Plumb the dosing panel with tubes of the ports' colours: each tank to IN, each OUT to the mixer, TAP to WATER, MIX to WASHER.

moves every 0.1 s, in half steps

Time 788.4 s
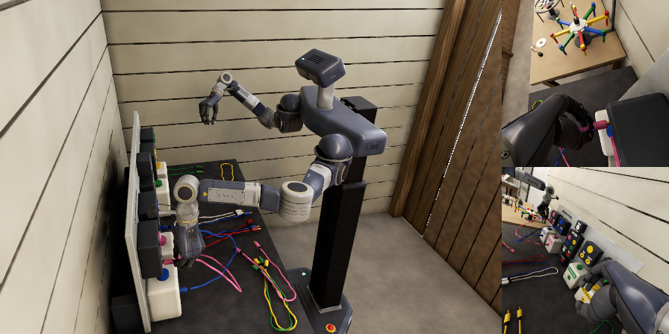C530 R455670647496594465440470426024t515527624i524566625m506567626r490540566l479539559e529678682 L449695444463588528454456577007t515465624i524444626m507441626r490460566l479461559e534643448

Lt500496500i500506500m500506500
Lt500501500i500503500m500506499
Li500500499m500507499
Lm500508499
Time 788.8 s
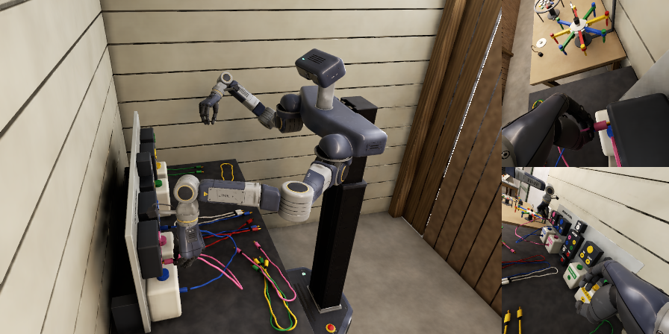C530 R455670647496594465440470426024t515527624i524566625m506567626r490540566l479539559e529678682 L449695444463588528454456577005t515466625i524447626m507446627r490460566l479461559e534643448

Lm499508499
Lt501487496i498507498m499507496r500500499l500500499
Lt502475491i497512496m498511493r500500497l500500497
Lt502478492m499509493
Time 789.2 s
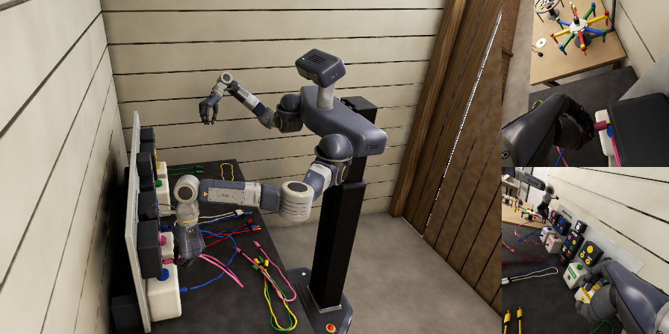C530 R455670647496594465440470426024t515527624i524566625m506567626r490540566l479539559e529678682 L449695444463588528454456577001t515465624i523449625m506447626r490460564l478461557e534643448

Lt502485495i499506498m499507496r500500497
Lt501491497i500503499m500505497r500499498l501499498
Lt501491498
Ll500499500
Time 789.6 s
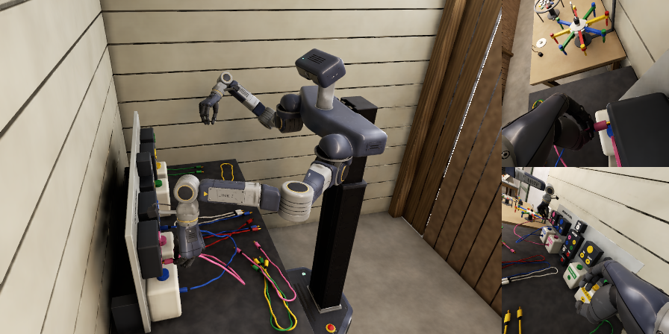C530 R455670647496594465440470426024t515527624i524566625m506567626r490540566l479539559e529678682 L449695444463588528454456577002t515465625i524449625m507446626r490459561l479460555e534643448

Lr500500501l500500501
hold
hold
L494498500
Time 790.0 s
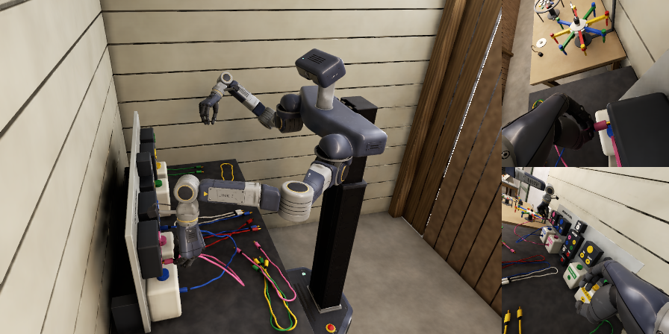C530 R455670647496594465440470426024t515527624i524566625m506567626r490540566l479539559e529678682 L449695444463588528454456577002t515465625i524449625m507446626r490459562l479460556e534643448

L489498499
L482496500
L473494499
L470494499
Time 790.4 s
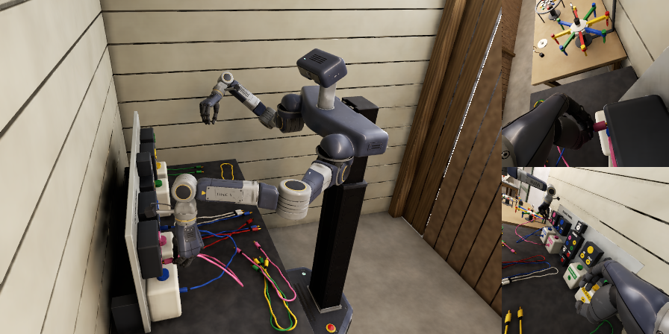C530 R456670647496594465440469426024t515527624i524566625m506567626r490540566l479539559e529678682 L448694444464589528453456577002t513464625i524449625m507446626r490459562l479460556e531643450

L469496500
L470500499
hold
hold
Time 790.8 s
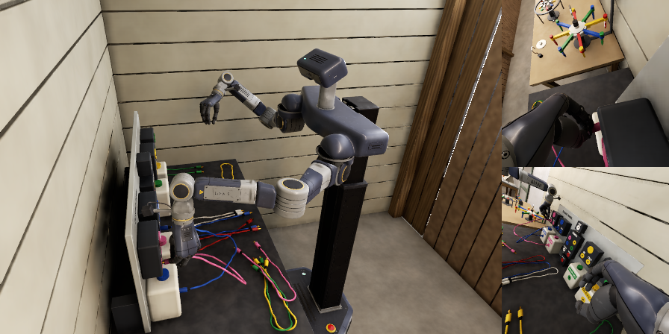C530 R455670647496594465440469426024t515527624i524566625m506567626r490540566l479539559e529678682 L445693443463589528454456577000t513459623i524450625m507446626r490459562l479460556e529642451

hold
L489504509
L495506510
L505510509
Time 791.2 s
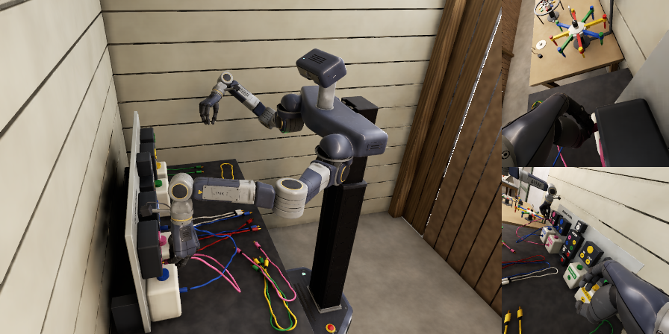C530 R455670647496594465440470426024t515527624i524566625m506567626r490540566l479539559e529678682 L445693443463588528454456577000t513459623i524450625m507446626r490459562l479460556e529642451

L513512510t503497499i499502500m499505498
L518512508t502501500i500497500m499501499r500500502l500500501
L516512507t500507501i500490501m500493500l500500502
Lt499510501i501485501m500488500
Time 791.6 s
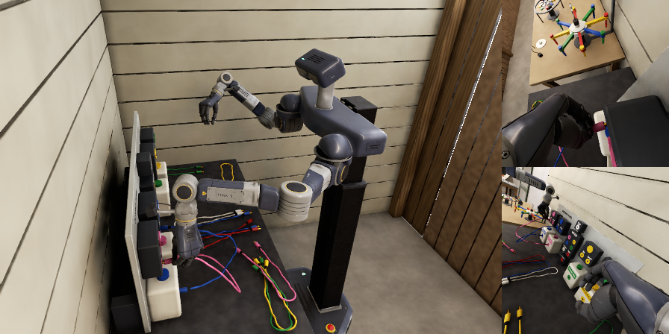C530 R455670647496594465440470426024t515527624i524566625m506567626r490540566l479539559e529678682 L448694444462588528454456577003t516463624i524445625m506444625r491459564l479460558e533643449

Lt500511500i501487500m500488500r499500502l500500502
Lt500508500i500493500m500494500
L503498500t500502500i499499500l500501501
hold
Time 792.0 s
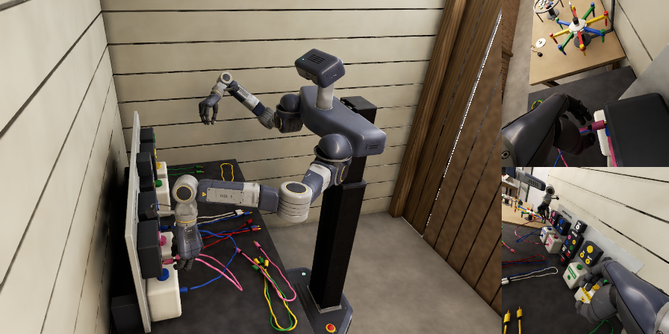C530 R455670647496594465440470426024t515527624i524566625m506567626r490540566l479539559e530678682 L448695444463588529454456577022t515472624i524435626m506435625r490459566l478460559e533643449

hold
L507496499
L517490498e509488495
L530482498
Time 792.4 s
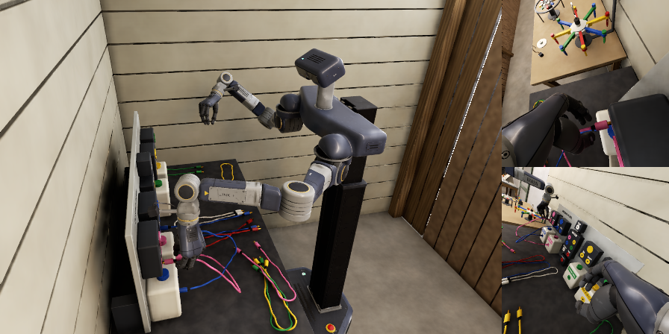C530 R455670647496594465440470426024t515527624i524566625m506567626r490540566l479539559e530678682 L450694444463588528454456577020t515471624i524436626m506435625r490459566l478461559e535642448

L536478499
L534480500
L526486499
hold
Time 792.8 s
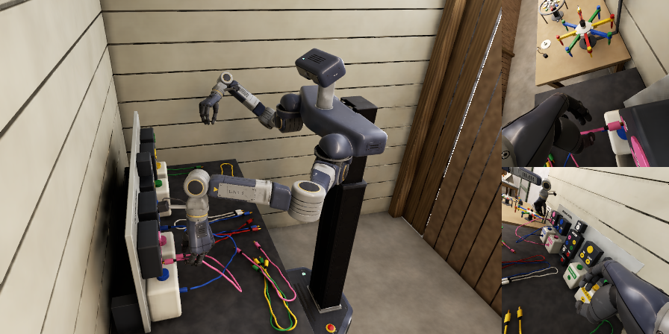C530 R455670647496594465440470426024t515527624i524566625m506567626r490540566l479539559e530678682 L456690444462588528454456577020t515471624i524436626m506435625r490459566l478461559e541640445

hold
hold
hold
L497504500t500499500i500501500
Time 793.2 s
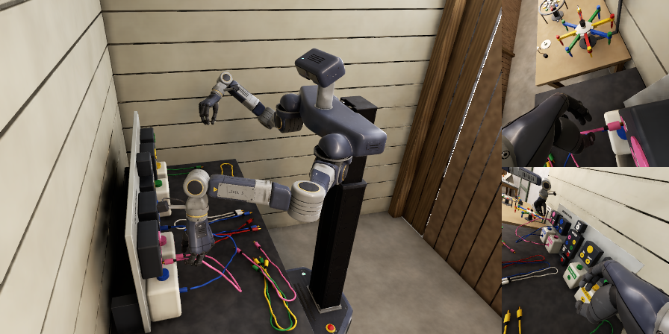C530 R455670647496594465440470426024t515527624i524566625m506567626r490540566l479539559e530678682 L456690444463588529454456577020t515471624i524436626m506435625r490459566l478461559e541640445

L490508501t500494499i500504499m500502499
L481512503t500498500i500502500m500503500
L477516504t501490498i499505499m500504499r500500499l501500499
L479516503t500501500i500499500m500501500r501500500l501500500
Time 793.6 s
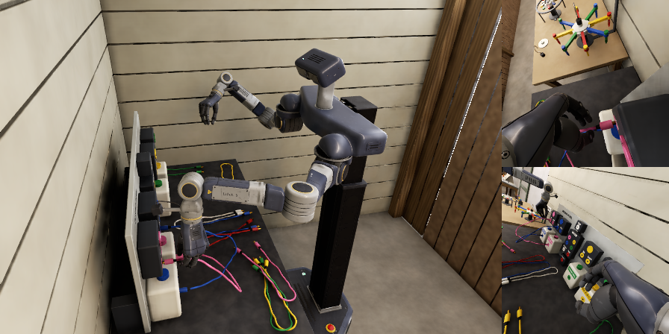C530 R455670647496594465440470426024t515527624i524566625m506567626r490540566l479539559e530678682 L452693444463588529454456577013t515466624i523439625m506438625r490459566l478461559e537642447

L484512500
L492508499m500499501r500500501
L494506500
L497502500
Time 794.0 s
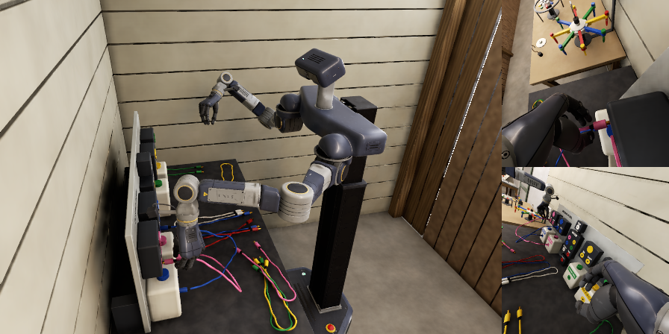C530 R455670647496594465440470426024t515527624i524566625m506567626r490540566l479539559e530678682 L449695445463588529454456577015t515468624i523438625m506438625r490460566l479461559e534643448

hold
hold
Lt500497500i500504500m500504500
Lt500496500m500505500
Li500505500m500505500
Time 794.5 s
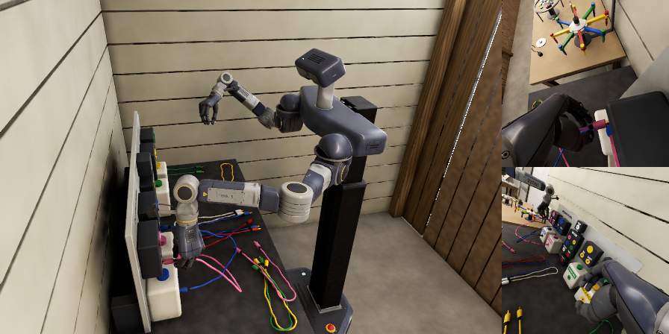C530 R455670647496594465440470426024t515527624i524566625m506567626r490540566l479539559e530678682 L449695445463588528454456577009t515465624i524441625m506441626r490460566l479461559e534643448

Lt500497500i500505500m500505500
Lt500497500i500505500m500506499
Lt500497500i500505500m500506499
Lt500501500i500505500m500507499
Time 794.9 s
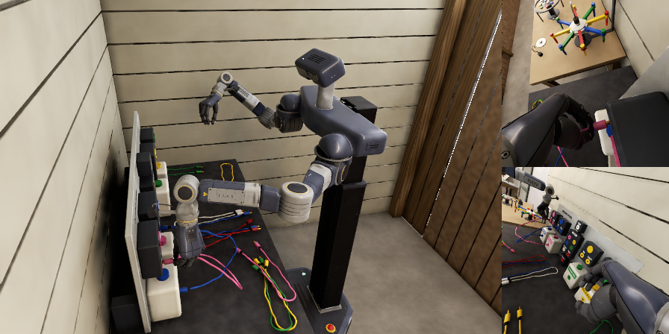C530 R455670647496594465440470426024t515527624i524566625m506567626r490540566l479539559e530678682 L449695445463588528454456577004t515465625i524446626m506444626r490460566l479461559e534643448

Li500500499m500507499
Lm500507499
Lt500497499i500502499m500503498
Lt501486496i499508499m499507496r500500499l500500499
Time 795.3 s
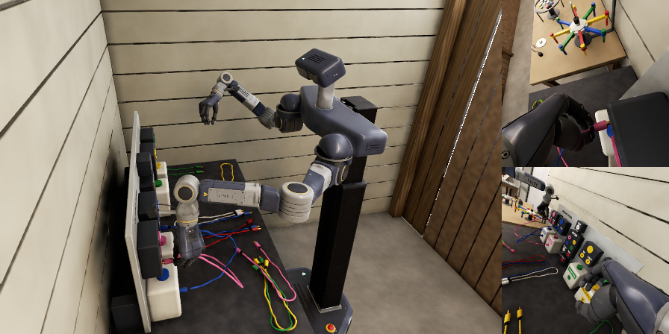C530 R455670647496594465440470426024t515527624i524566625m506567626r490540566l479539559e530678682 L449695444463588528454456577005t516467625i524446625m507447627r490460566l479461559e534643448

Lt502475491i497513496m498512493r500500497l500500497
Lt503470487i496514494m498515491
Lt502476491i497511495m499513493r500500497
Lt502482494i498508497m500510495r500500497l501499498
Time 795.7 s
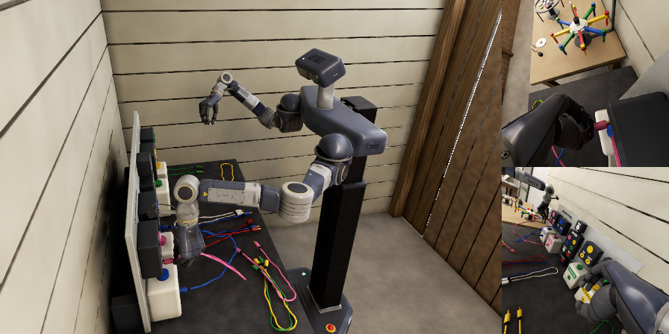C530 R455670647496594465440470426024t515527624i524566625m506567626r490540566l479539559e530678682 L449695445463588528454456577001t516465624i524449625m507448626r490460563l479461557e534643448

Lt501487496i498506498m499507497l501499498
Lt500491498i498504499m499506498r500499498l500499498
Lr500499500l500499500
hold
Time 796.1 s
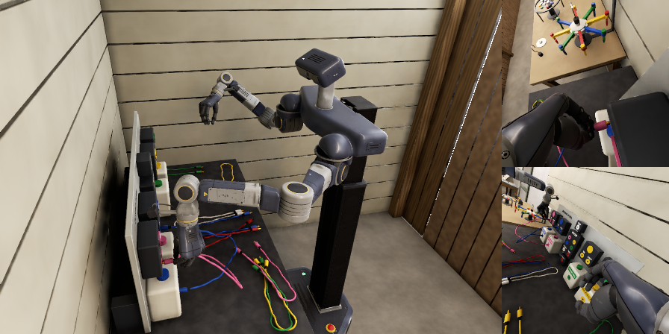C530 R455670647496594465440470426024t515527624i524566625m506567626r490540566l479539559e530678682 L449695444463588528454456577003t516466625i524449626m507447627r490459561l479459555e534643448

Lt500490497i499505498r500500501l500501501
hold
hold
hold
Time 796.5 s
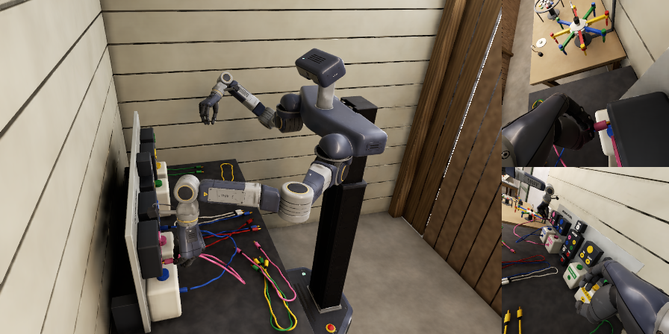C530 R455670647496594465440470426024t515527624i524566625m506567626r490540566l479539559e530678682 L449695445463588528454456577002t516466625i524449626m507447627r490459562l478461556e534643448

hold
hold
hold
hold
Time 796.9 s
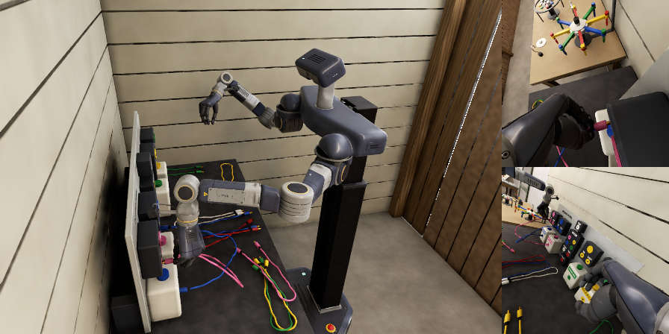C530 R455670647496594465440470426024t515527624i524566625m506567626r490540566l479539559e530678682 L449695445463588528454456577002t516466625i524449626m507447627r490459562l478461556e534643448

hold
hold
hold
hold
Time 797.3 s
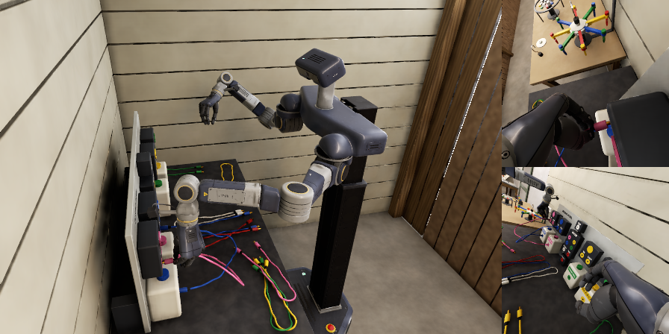C530 R455670647496594465440470426024t515527624i524566625m506567626r490540566l479539559e530678682 L449695445463588528454456577002t516466625i524449626m507447627r490459562l478461556e534643448

L497500500t500489497r500500501l501500501
L494500500
L492498499
L490498501
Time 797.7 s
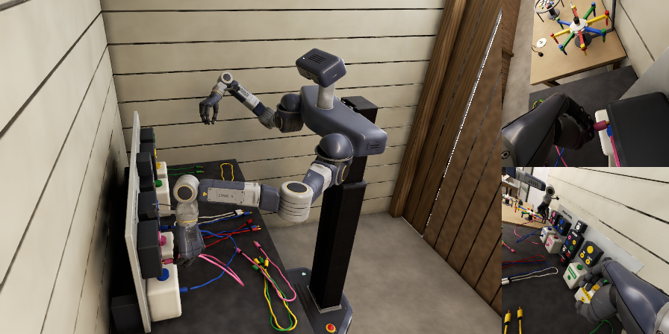C530 R455670647496594465440469426024t515527624i524566625m506567626r490540566l479539559e529678682 L449695444463588529454456577002t515466625i524449626m507447627r490459563l479461557e533643449

L490500501
hold
hold
hold
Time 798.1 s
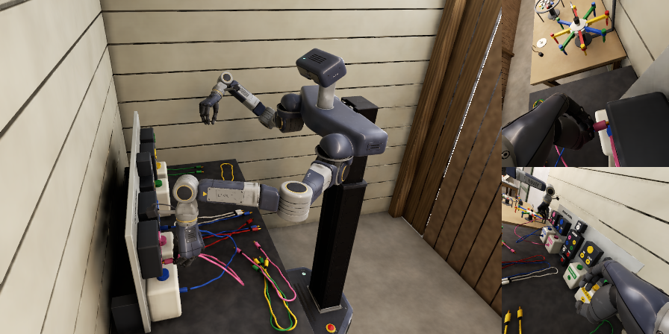C530 R455670647496594465440469426024t515527624i524566625m506567626r490540566l479539559e529678682 L449695445463589529454456577002t515465625i524449626m507447627r490459563l479461557e532643449

hold
L492500499500500503500
hold
L487498500
L482498500
L479498500
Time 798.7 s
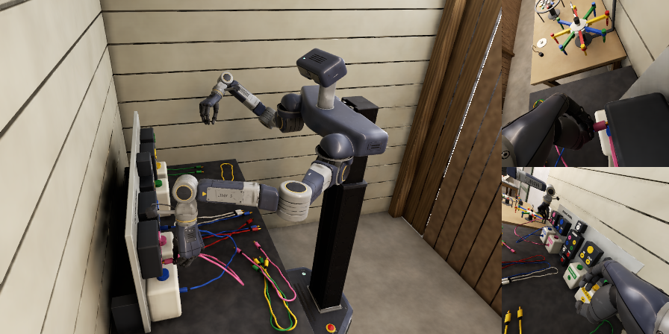C530 R455670647496594465440469426024t515527624i524566625m506567626r490540566l479539559e529678682 L449695444463589528454456577002t515465625i524449626m507447627r490459563l479461557e532643449

L477498501
L477500501
hold
hold
L474500501
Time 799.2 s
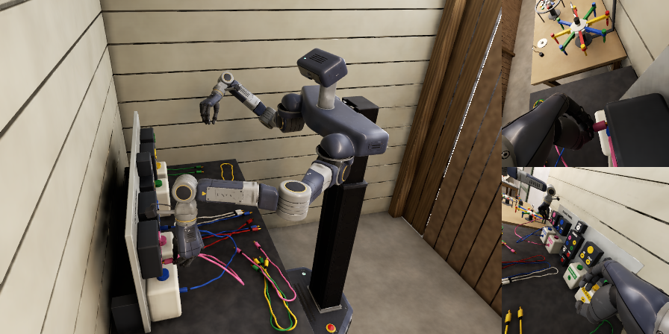C530 R456670647495594465440469426024t515527624i524566625m506567626r490540566l479539559e529678682 L448695444464589528453456577002t514465625i523449626m507447627r490459563l479461557e531643450

L472502501e484492511
L467502502e482496513
L464502501e482500513
hold
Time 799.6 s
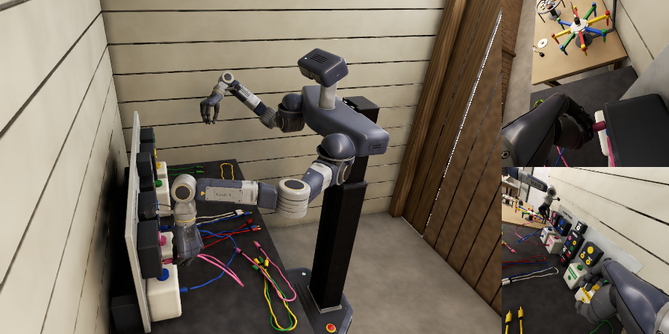C530 R456669647495594465440469426024t515527624i524566625m506567626r490540566l479539559e529678682 L448695444464589528453457577003t513465625i523448626m507447627r490459563l479461557e530643451

Lm499508496
hold
hold
L463502500
L459504501
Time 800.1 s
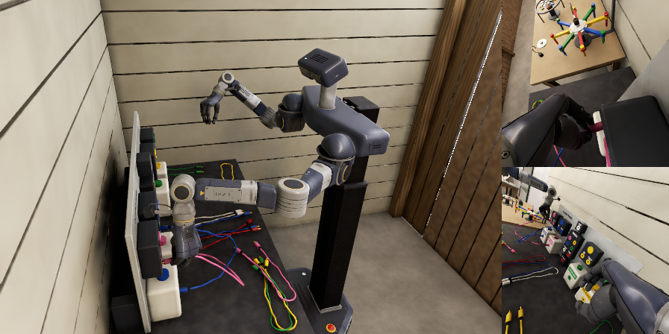C530 R456669647495594465440469426024t515527624i524566625m506567626r490540566l479539559e529678682 L447695444463589528453456577004t510465625i524446627m506446627r490459563l479461557e529643451

L464506504
L474504509
Lt511490498i498510497
Lt511489497m499511495r500500499l500500499
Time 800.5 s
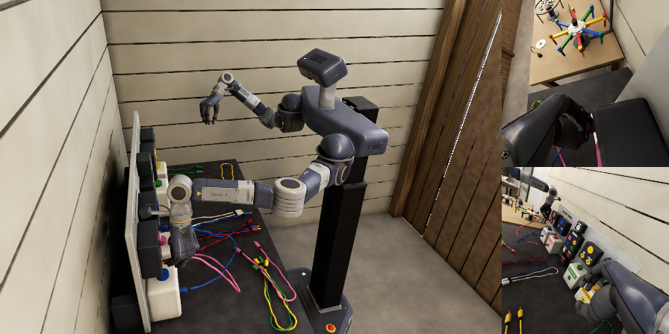C530 R456669647495594465440469426024t515527624i524566625m506567626r490540566l479539559e529678682 L445695443463589528453456577002t505463623i526445627m506445627r490459563l479461557e528643452

L477506510t511488497i497511496
Lt511487497i496511496m499512495
Lt512485496m500512494r500500499
Lt512484496i496512496m500513494l500499499
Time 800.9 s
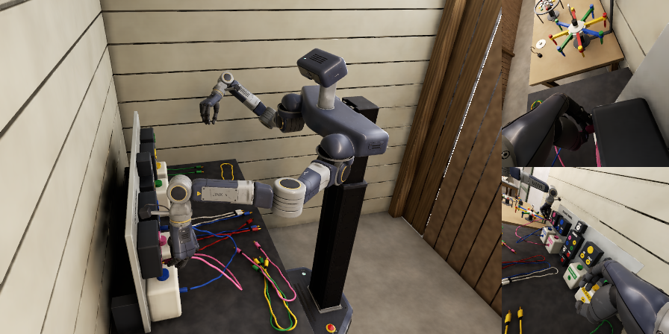C530 R456669647495594465440469426024t515527624i524566625m506567626r490540566l479539559e529678682 L445695443463589528453457577002t504463623i525446627m506445627r490459561l479461556e528643452

hold
Lt512482495i496514495m499514493r500499499
hold
Lt512480493i496515494m498515492r500499499
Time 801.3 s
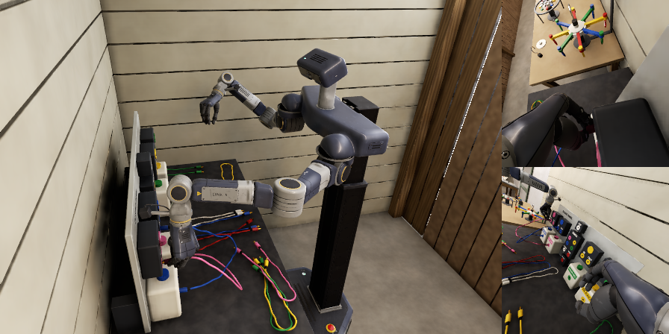C530 R456669647495594465440469426024t515527624i524566625m506567626r490540566l479539559e529678682 L445695443463589528453457577001t504462623i525446627m507445627r490458560l478460555e528643452

hold
Lt513478493i495516494m499517492r499500499l500500499
L478504511t514477492m502517491
L474502512t515476491i495517493r500500499
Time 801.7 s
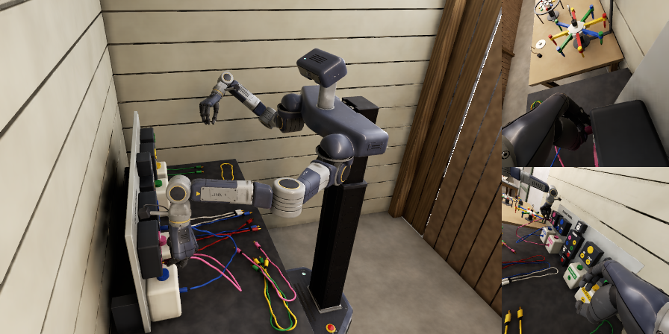C530 R456670647496594465440469426024t515527624i524566625m506567626r490540566l479539559e529678682 L444695443463589528453457577001t501462622i524447627m500446627r490458560l478460554e527643453

L472502513t516474491m505517491
L468502512t516474490i495517493m504518490l501500499
L468500512t516473490m504519490r500500499
Lt517472489i493518492m502520489
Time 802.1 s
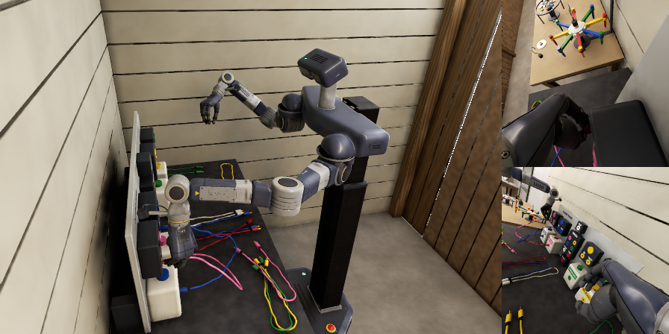C530 R456669647495594465440469426024t515527624i524566625m506567626r490540566l479539559e529678682 L444694443464589528452457577001t501460622i521445627m504443628r490458559l479460553e526643454

Li497521491m500522488
Lt516472488m500523488
hold
Lt515478492i493517493m500521489
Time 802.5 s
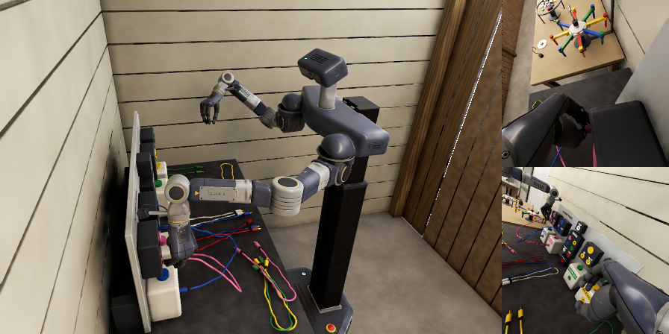C530 R456669647495594465440469426024t515527624i524566625m506567626r490540566l479539559e529678682 L444694443464589528452457576000t502457621i526446627m506443629r490458558l479460553e526643454

Lt514485496i494515495m499519491
hold
L467504510
L465506511t515487496i495515494m503520490r500500501l500500501
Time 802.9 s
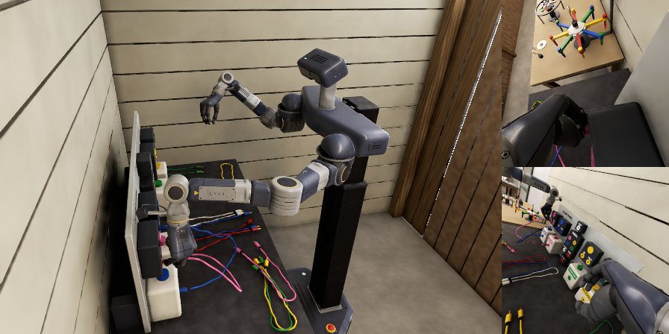C530 R456669647495594465440469426024t515527624i524566625m506567626r490540566l479539559e529678682 L444694442464589528452457577000t500454620i524448626m501443629r490458558l479460553e525643454

L462506511t516486495i496515494
L459506511t516485495i496516494
L458508510
Lt516484495m503521489
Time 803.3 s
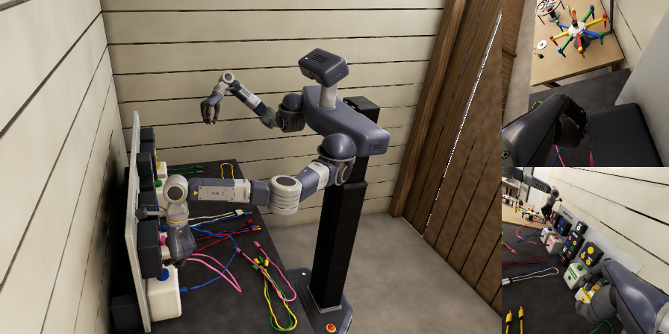C530 R457669647495594465440469426024t515527624i524566625m506567626r490540566l479539559e529678682 L443694442464589528452457576000t500453620i525448626m502442629r490458559l479460554e524643455

Lt517483494r500500499
Lt517483494i495516493m502523488l500500499
Lt517482493i494516493
Lt517480492i494516493m499526487
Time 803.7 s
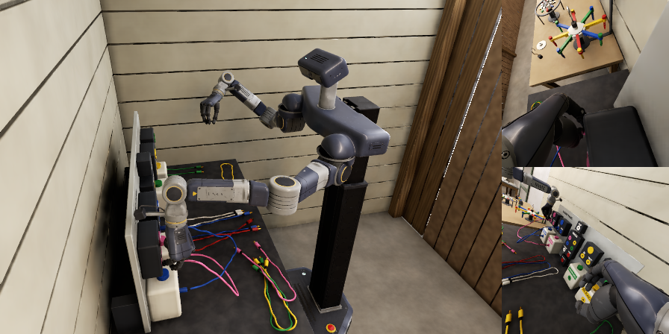C530 R456669647495594465440469426024t515527624i524566625m506567626r490540566l479539559e529678682 L443694441464589527452457576000t497453619i526453625m507441630r490458559l478460553e524643455

L465506517
Lt520479492i493514494m497526486r499499499
L470508520t521483495i497514494m498524488
L479506521t522488498i499511495m498521489
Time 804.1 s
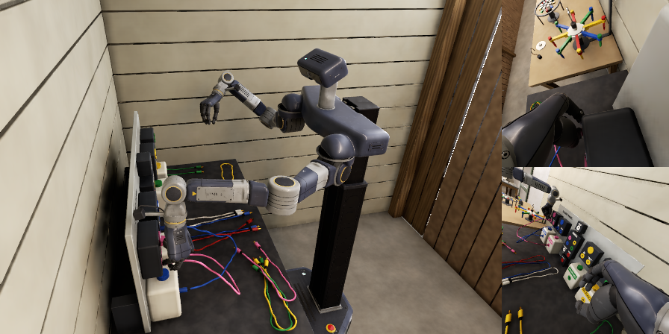C530 R456669647495594465440469426024t515527624i524566625m506567626r490540566l479539559e529678682 L442694440463589527452457577000t495453618i522453625m507442629r490458558l478460553e524643455

L484506519503502503500t521493501i499507497m498518491r500500501
L496504517503502500500t520496502i499505498m498517492l501500501
L505504515502502499500t520494501i497505498r500501502
L510504512t519492500
